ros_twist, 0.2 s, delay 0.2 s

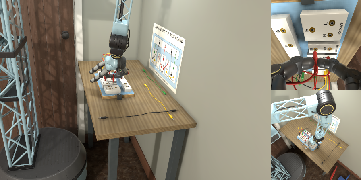R 463 -135 84, 1 45 -89, -100 2 0, 3, tips 0 -15 158, 30 121 161, 0 11 161, -30 124 157. Camera 265 -1342 616, 24 86 -44, 97 -23 8

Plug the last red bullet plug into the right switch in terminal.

twist: {linear: {x: 0.000, y: 0.001, z: -0.032}, angular: {x: 0.00, y: 0.00, z: 0.00}}
gripper: {position: 0.000}
thumb: {thumb_x: 0.000, thumb_y: 0.007, thumb_z: -0.006}
index: {index_x: 0.000, index_y: -0.026, index_z: 0.020}
middle: {middle_x: 0.000, middle_y: -0.011, middle_z: -0.009}
ring: {ring_x: 0.000, ring_y: -0.024, ring_z: 0.018}
